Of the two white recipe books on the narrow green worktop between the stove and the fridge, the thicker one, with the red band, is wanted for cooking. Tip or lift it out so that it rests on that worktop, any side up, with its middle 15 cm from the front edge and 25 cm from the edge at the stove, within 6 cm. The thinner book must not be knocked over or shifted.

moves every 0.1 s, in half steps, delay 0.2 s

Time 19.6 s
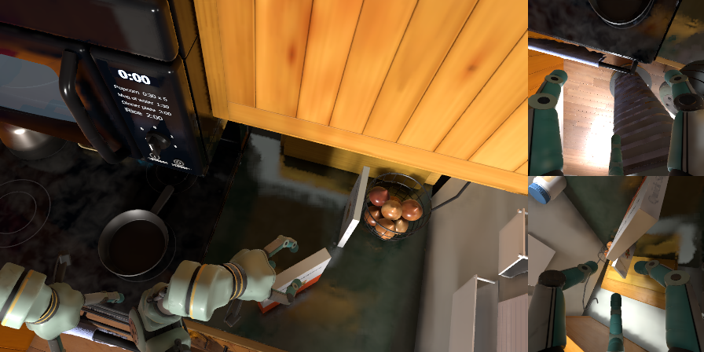C563 R512696301562570534453498588060t500462647i533519647m467519647e447717275 L411708277500600500587500548142t500582647i571459647m429459647e358661232

hold
hold
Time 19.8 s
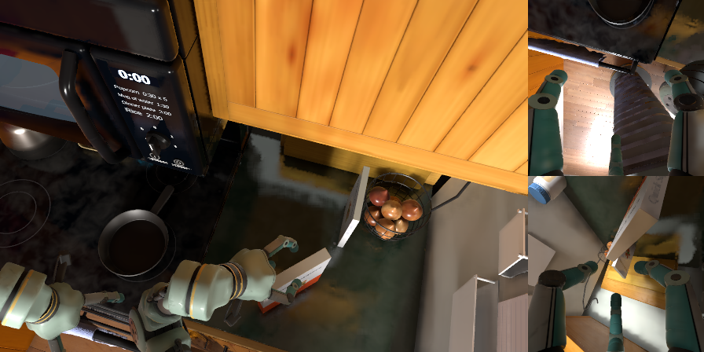C563 R512696301562570534453498588060t500462647i533519647m467519647e447717275 L411708277500600500587500548142t500582647i571459647m429459647e358661232

hold
hold
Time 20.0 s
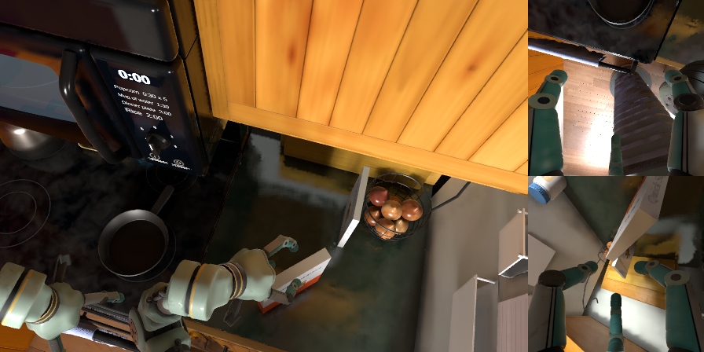C563 R512696301562570534453498588060t500462647i533519647m467519647e447717275 L411708277500600500587500548142t500582647i571459647m429459647e358661232

hold
hold
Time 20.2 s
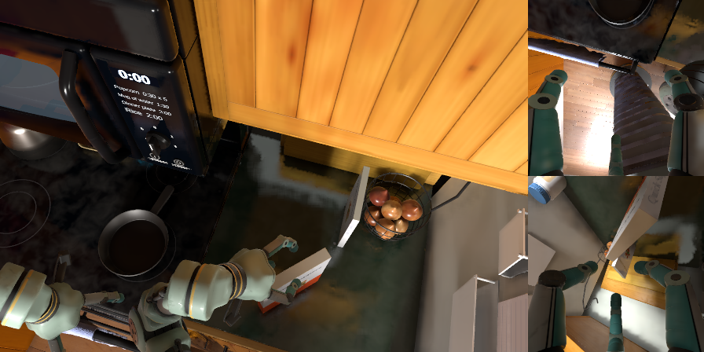C563 R512696301562570534453498588060t500462647i533519647m467519647e447717275 L411708277500600500587500548142t500582647i571459647m429459647e358661232

done
